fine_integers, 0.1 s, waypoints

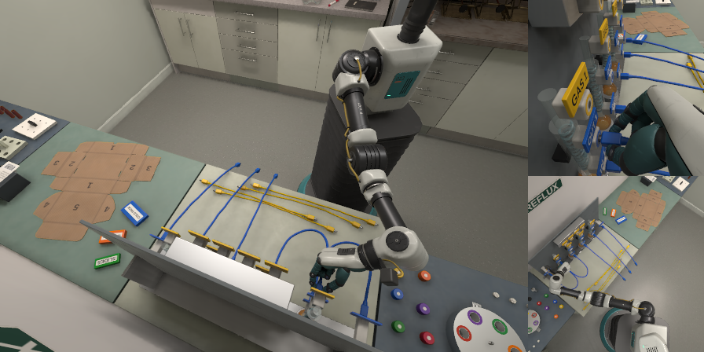R 662 -442 1024, 48 -42 -77, -65 -76 2, 1, tips 11 37 123, 16 60 125, 7 45 63, -10 43 56, -22 42 51. Base. Camera 753 -572 1679, -57 5 -82, 14 99 -4
66194,-44189,102408,25788,-9355,9142,91,1058,3661,12335,1595,6035,12512,671,4469,6315,-1003,4327,5603,-2177,4182,5108,0,0,0

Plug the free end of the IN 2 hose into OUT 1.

66307,-44267,102279,25823,-9292,9178,74,1486,5225,11680,1848,4294,11802,666,4390,6368,-1021,4315,5574,-2073,4072,5239,-28,-6,-1
